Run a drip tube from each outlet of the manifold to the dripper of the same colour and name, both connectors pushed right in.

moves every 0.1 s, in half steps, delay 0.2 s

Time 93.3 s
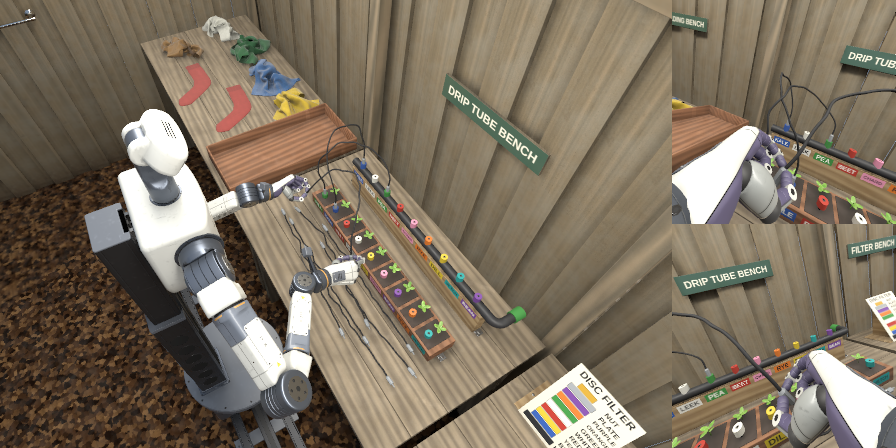C552 R509799441528553580596476483001t518535606i519556608m506545562r490543556l478542551e466771325 L470799508583553484467524409000t520465607i518444609m506454562r490457556l478458551e347815485

hold
hold
hold
hold
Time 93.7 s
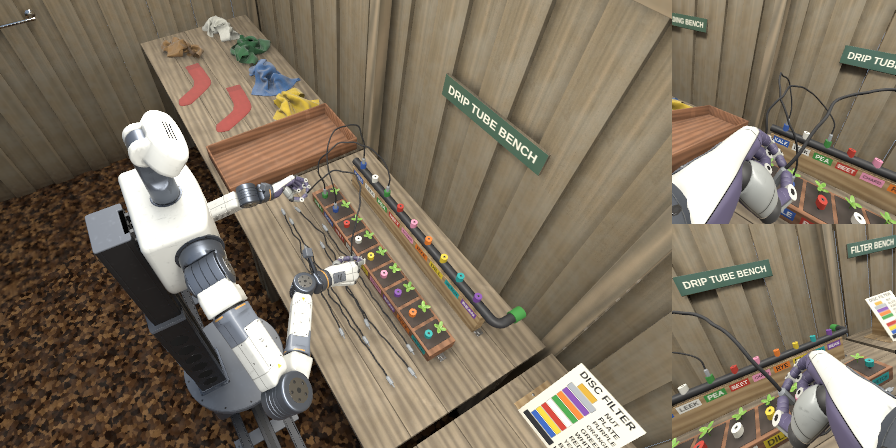C552 R509799441528553580596476483001t518535606i519556608m506545562r490543556l478542551e466771325 L470799508583553484467524409000t520465607i518444609m506454562r490457556l478458551e347815485

hold
hold
R502498505 L502500501
R512492525507502504500 L511506492496498495500e505502498
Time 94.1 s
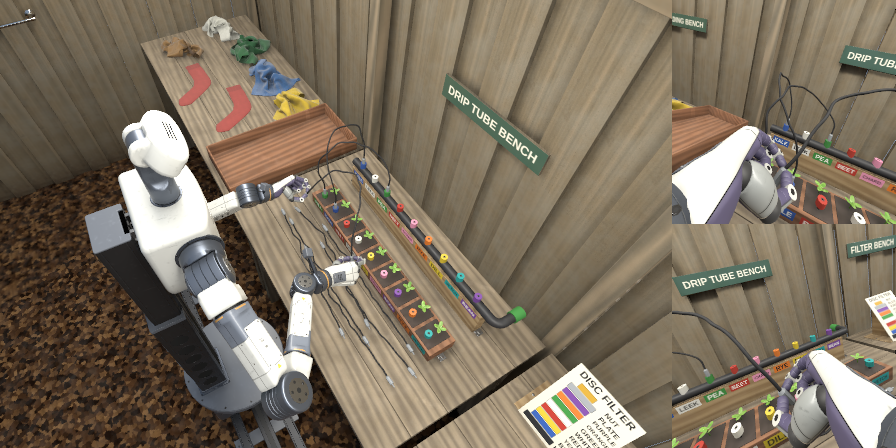C552 R509799441528553580596476483001t518535606i519556608m506545562r490543556l478542551e466771325 L470799508583553484467524409000t520465607i518444609m506454562r490457556l478458551e347815485

R524484547514504508500 L525510484494496490500e511502497
R535478569521506511500 L534516480492496486500e516504491
R540474581523506512500 L538516480490496485500e521504486
R543474587524506511500 L542520477488494484500e526504478
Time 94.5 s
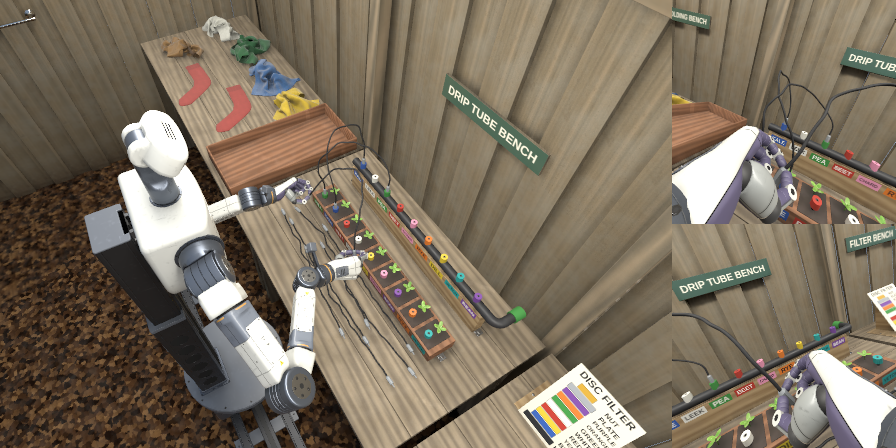C552 R512797447527548583596481479001t518535606i519556608m506545562r490543556l478542551e468775329 L474800506586549484470523407000t520465607i518444609m506454562r490457556l478458551e348815485

R547474589522506510500t502514493i504484489 L545518472487494482500e530504471
R550480589520506509500t502517491i504482486 L546520470487494482500e533504465
R552484585517504507500t503519489i505480484 L548520471487494482500e535502465
R556490585513504505500t503522487i506478482 L551522473487494482500e539502474
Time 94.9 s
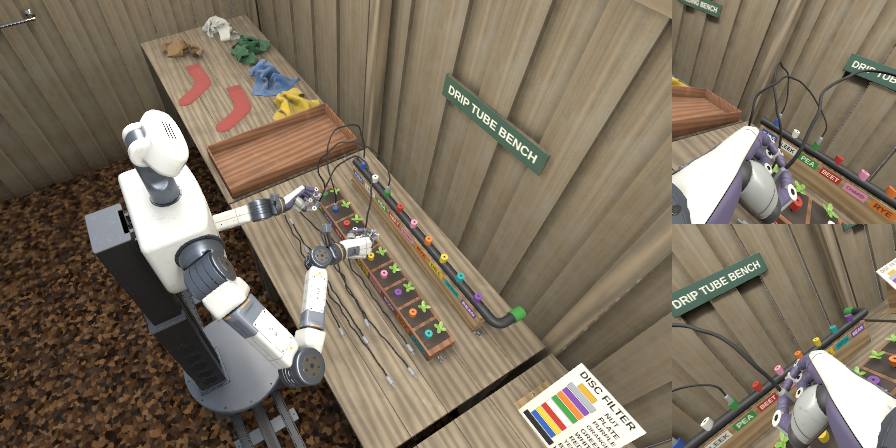C552 R522791466528536589596492473001t518535606i519556608m506545562r490543556l478542551e473786346 L483804500592537484476518405000t520465607i518444609m506454562r490457556l478458551e353816481

R559494584511502501500t503524484i506476479 L554522477489496483500e543502487
R562498584507502499500t504525483i507475478 L555522487492498485500e545502504
R562502582505500498500 L552524496494500485500e543502517
R562508579505500498500t504525484 L545528504e538502530
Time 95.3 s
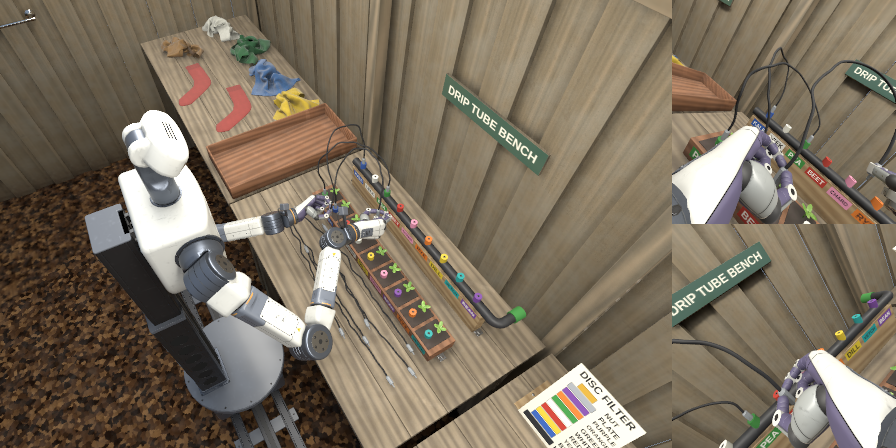C552 R533789484529528592596498471000t517535605i519556608m506545562r490543556l478542551e478791366 L494808495596524485482513403000t520465607i518444609m506454562r490457556l478458551e361817475

R559518571 L535532507498502495500e530500537
R552532551503500499500 L525530509t500483490m500501501e522500539
R543544535 L518528510t500485491e517500527
R532544517 L512524507e513500514
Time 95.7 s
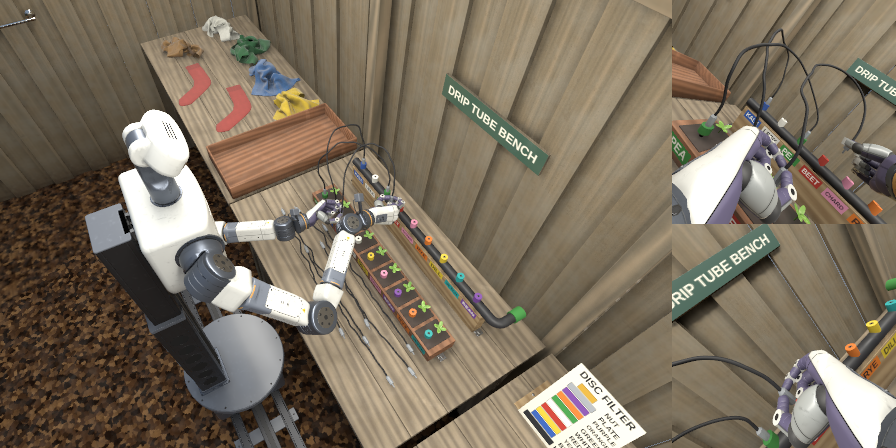C552 R546791500529525592596498471000t517536605i519556608m506545562r490543556l478542551e481791384 L503813496597517484482512402000t520465607i518444609m506454562r490457556l478458551e369817480

R522534510 L509518505
R512520502t503523486i506476480 L505510503
Rt503519489i505479483m500501499r500501499l500501499
Rt502515493i504482487m500501498r500501498l500501498
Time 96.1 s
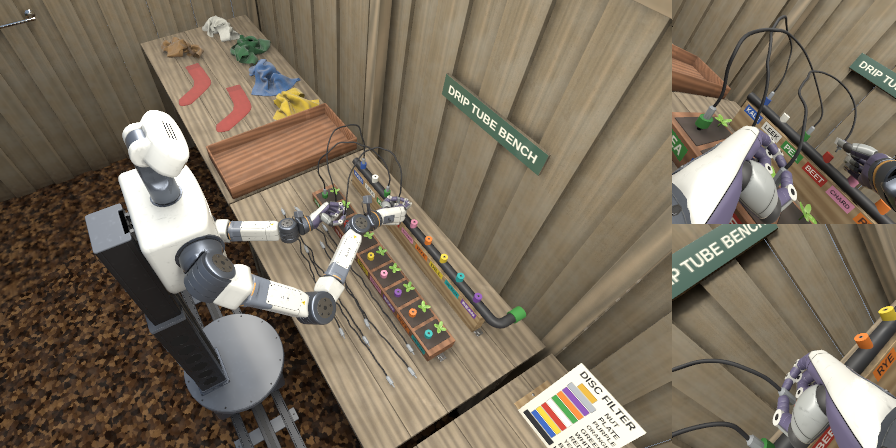C552 R552799504528524593596498471000t517536605i519556608m506545562r490543556l478542551e480791392 L505818497597517484482512402000t520465607i518444609m506455563r490457556l478458551e372817484

Rt502510495i503486490
Rt502510496m500499500r500500499
Rr500500501l501499501
hold
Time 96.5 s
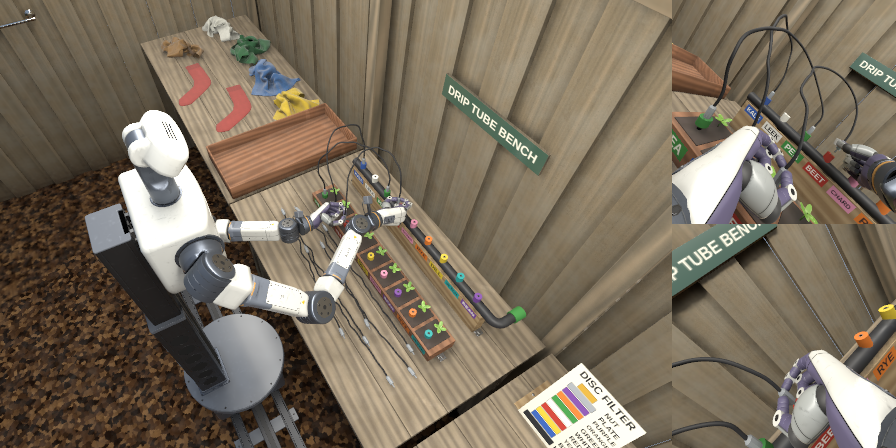C552 R552799504529525593596498471001t517535606i519556608m506546561r490544554l478543549e480791393 L505818497597517484482512402000t520465607i518444609m506455563r490457556l478458551e372817484

hold
hold
hold
hold
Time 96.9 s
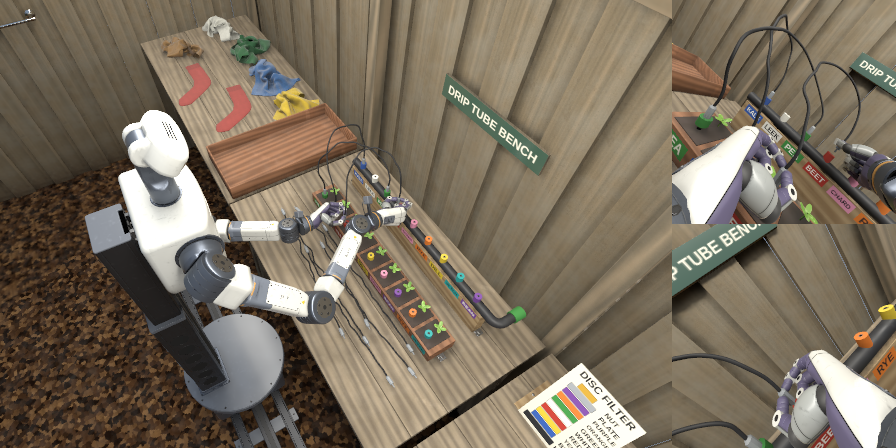C552 R552799504529525593596498471001t517534606i519556608m506545561r490544555l478542550e480791392 L505818497597517484482512402000t520465607i518444609m506455563r490457556l478458551e372817484

hold
hold
hold
hold
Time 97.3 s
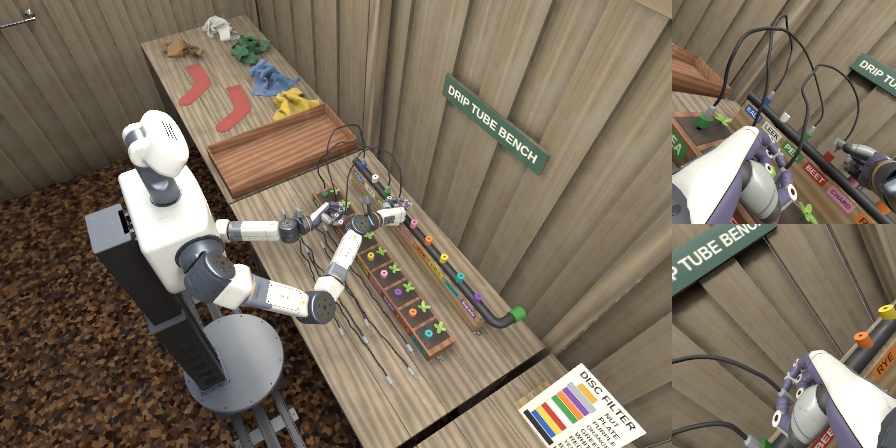C552 R552799504529525593596498471001t517534606i519556608m506545561r490544555l478542550e480791392 L505818497597517484482512402000t520465607i518444609m506455563r490457556l478458551e372817484

hold
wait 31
R506506501504500500500 L503504506
R511512501506500501500e483514514 L507510513
R511514501504502500500 L510512515
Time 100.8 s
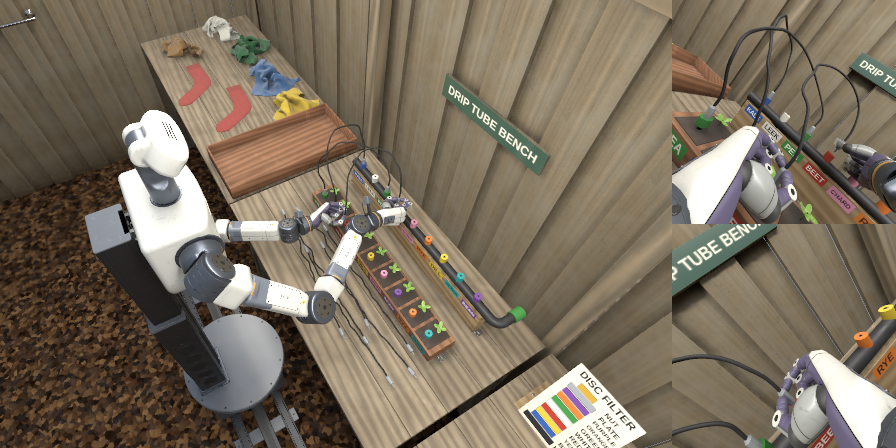C552 R552799504529524593596498471001t517534606i519556608m506545561r490544555l478542550e480791392 L505818497597517484482512402000t520465607i518444609m506455563r490457556l478458551e372817484

R510510503 L509510509
R507508504e490508515 L508508507
R506506506e487510516 L507506504
R504508505e485510515 L508506502
